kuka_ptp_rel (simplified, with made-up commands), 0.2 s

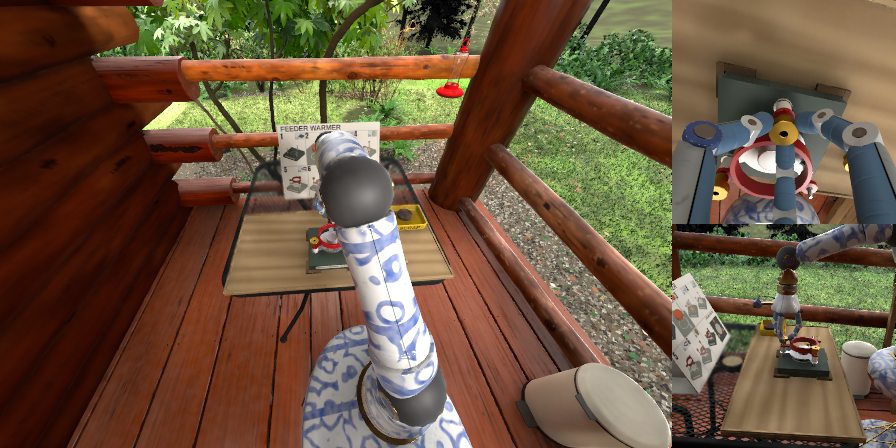R joints -25 30 -26 87 13 66 110, 556 55 844, 1 -1 -100, -39 -92 0, 22, tips 0 -19 146, 17 10 146, -16 10 146. Torso joints 353. Camera 19 136 1378, 67 -12 -73, -18 -98 0

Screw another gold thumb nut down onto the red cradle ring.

PTP_REL {A1 1.09, A2 -0.30, A3 1.56, A4 -0.08, A5 -0.87, A6 -0.18, A7 -5.11}
GRIP(23.6)
SET_thumb({thumb_x 0.0, thumb_y -1.5, thumb_z 0.5})
SET_index({index_x 3.7, index_y 1.4, index_z 1.2})
SET_middle({middle_x -2.0, middle_y 1.9, middle_z 0.7})
